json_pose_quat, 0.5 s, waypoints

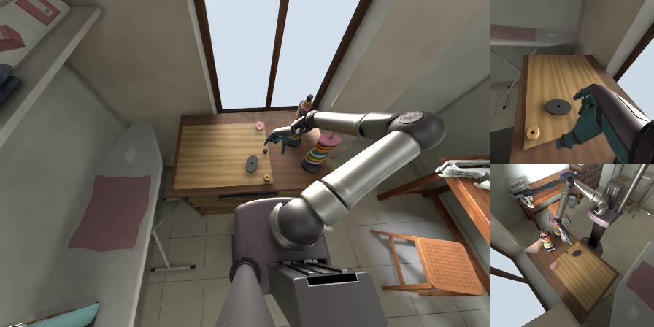R 464 -37 991, -35 25 -90, 59 81 0, 60, tips 15 -4 125, 15 98 126, 7 44 74, -10 41 66, -22 39 60. Base. Camera 6 147 1712, 46 -3 -89, -7 -100 0
{"arm": {"position": [0.464, -0.037, 0.991], "rotation": [0.209, -0.302, -0.928, -0.067], "gripper": 0.060, "thumb": [0.015, -0.004, 0.125], "index": [0.015, 0.098, 0.126], "middle": [0.007, 0.044, 0.074], "ring": [-0.010, 0.041, 0.066], "little": [-0.022, 0.039, 0.060]}, "base": [0.000, 0.000, 0.000]}

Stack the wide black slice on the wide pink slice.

{"arm": {"position": [0.469, 0.071, 0.855], "rotation": [0.215, -0.160, -0.963, -0.037], "thumb": [0.015, -0.005, 0.125], "middle": [0.007, 0.043, 0.074], "ring": [-0.010, 0.041, 0.065], "little": [-0.021, 0.039, 0.059]}}
